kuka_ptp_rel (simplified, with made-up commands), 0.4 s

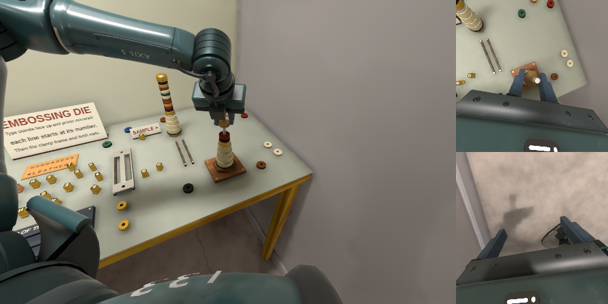R joints 2 19 -130 18 14 3 -121, -32 -372 320, -19 -5 -98, -81 58 13, 110. L joints 126 43 -119 115 -99 72 84, 501 196 1010, 49 11 -86, 22 -97 0, 29. Torso joints 341. Base. Head 21 42. Camera 107 30 1276, 69 27 -67, 36 -93 0

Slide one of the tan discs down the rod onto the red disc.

R: PTP_REL {A1 0.07, A2 0.26, A3 0.72, A4 0.47, A5 -2.31, A6 -0.24, A7 1.56}
L: PTP_REL {A1 -2.07, A2 -0.62, A3 -3.01, A4 0.86, A5 -3.79, A6 -3.06, A7 2.96}
L: GRIP(19.5)
